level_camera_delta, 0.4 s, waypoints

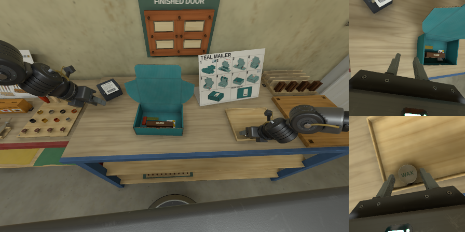R 394 591 351, 1 88 47, 100 0 -2, 67. L -333 409 398, 24 88 41, 97 -18 -18, 35. Base. Camera 620, 0 78 62, 100 0 0

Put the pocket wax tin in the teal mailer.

R500504500500500500500 L500500500 B500500500
